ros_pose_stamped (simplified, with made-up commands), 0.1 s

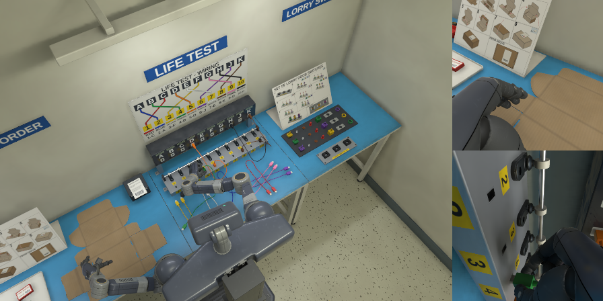R 628 -201 62, 4 -78 -62, 100 2 5, 4, tips 15 33 123, 16 59 125, 7 45 63, -10 43 56, -22 42 51. L 408 501 180, 49 -42 -77, -65 -76 0, 96, tips 15 12 123, 21 -106 124, 4 -106 125, -13 -107 122, -28 -104 102. Base. Camera -353 154 1855, 48 -25 -84, -53 -85 -5
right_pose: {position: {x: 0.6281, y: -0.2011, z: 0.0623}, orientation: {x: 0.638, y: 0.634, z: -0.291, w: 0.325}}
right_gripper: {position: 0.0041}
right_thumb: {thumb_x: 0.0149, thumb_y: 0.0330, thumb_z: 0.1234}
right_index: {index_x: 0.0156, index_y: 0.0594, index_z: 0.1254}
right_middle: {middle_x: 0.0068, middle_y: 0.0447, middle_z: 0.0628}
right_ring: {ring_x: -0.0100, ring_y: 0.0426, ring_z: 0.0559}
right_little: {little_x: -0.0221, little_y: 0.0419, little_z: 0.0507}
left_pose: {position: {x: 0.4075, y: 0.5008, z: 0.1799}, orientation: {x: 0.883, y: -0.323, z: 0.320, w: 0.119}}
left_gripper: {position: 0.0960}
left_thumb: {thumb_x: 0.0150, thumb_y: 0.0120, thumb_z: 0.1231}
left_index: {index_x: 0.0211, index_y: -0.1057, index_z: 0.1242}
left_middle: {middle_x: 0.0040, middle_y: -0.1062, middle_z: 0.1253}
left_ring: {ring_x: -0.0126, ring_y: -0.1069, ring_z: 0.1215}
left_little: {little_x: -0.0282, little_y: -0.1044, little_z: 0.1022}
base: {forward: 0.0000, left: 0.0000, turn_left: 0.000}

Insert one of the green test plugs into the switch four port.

right_pose: {position: {x: 0.6265, y: -0.2018, z: 0.0582}, orientation: {x: 0.639, y: 0.635, z: -0.292, w: 0.322}}
right_gripper: {position: 0.0000}
right_thumb: {thumb_x: 0.0179, thumb_y: 0.0472, thumb_z: 0.1187}
right_index: {index_x: 0.0186, index_y: 0.0430, index_z: 0.1191}
right_middle: {middle_x: 0.0068, middle_y: 0.0447, middle_z: 0.0622}
right_ring: {ring_x: -0.0107, ring_y: 0.0425, ring_z: 0.0560}
right_little: {little_x: -0.0217, little_y: 0.0419, little_z: 0.0505}
left_pose: {position: {x: 0.4080, y: 0.5005, z: 0.1800}, orientation: {x: 0.883, y: -0.323, z: 0.319, w: 0.118}}
